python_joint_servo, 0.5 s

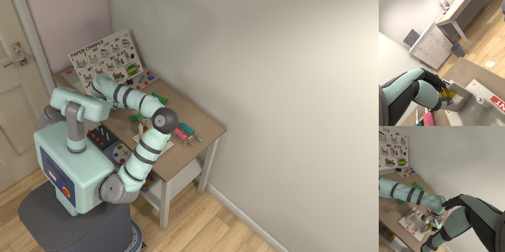R joints 145 37 -74 110 -116 115 -113, 337 63 373, 0 0 -100, 100 0 0, 81, tips 13 -10 103, 18 89 104, 3 90 105. L joints 69 28 -47 96 103 -88 3, 470 -44 92, 2 0 -100, 3 100 0, 15, tips 13 -26 104, 20 -54 105, 6 -53 106. Torso joints 195. Base. Camera -184 -692 1363, 50 38 -78, 68 -72 9
right.servo_j([2.531, 0.654, -1.286, 1.920, -2.031, 2.004, -1.974])
right.gripper.move(0.081)
right.move_thumb(0.013, -0.010, 0.103)
right.move_index(0.018, 0.089, 0.104)
right.move_middle(0.003, 0.090, 0.105)
left.servo_j([1.207, 0.494, -0.813, 1.676, 1.803, -1.539, 0.049])
left.gripper.move(0.015)
left.move_thumb(0.013, -0.026, 0.104)
left.move_index(0.020, -0.054, 0.105)
left.move_middle(0.006, -0.053, 0.106)
torso.move(0.195)
base.move(0.000, 0.000, 0.000)

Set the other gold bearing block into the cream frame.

left.servo_j([1.180, 0.486, -0.820, 1.670, 1.775, -1.521, 0.025])
left.gripper.move(0.000)
left.move_thumb(0.013, -0.039, 0.100)
left.move_index(0.019, -0.047, 0.103)
left.move_middle(0.006, -0.046, 0.103)
